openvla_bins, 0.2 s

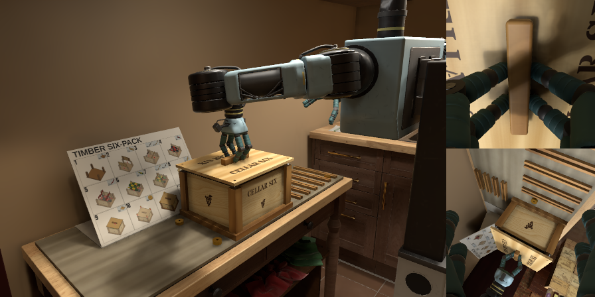R 400 -154 1369, -63 78 6, 69 59 -42, 112, tips 19 -66 131, 19 65 131, -19 66 131, -19 -66 131. L 41 27 1089, 5 96 26, -71 -15 68, 13, tips 19 14 130, 19 -16 131, -19 -16 131, -19 14 131. Base. Camera 533, -3 -96 -27

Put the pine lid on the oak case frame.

128 128 128 128 128 128 255 128 128 128 128 128 128 128 128 128 128 128 128 128 131 129 128 128 128 0 128 128 128 128 128 128 128 128 128 128 128 128 128 128 128
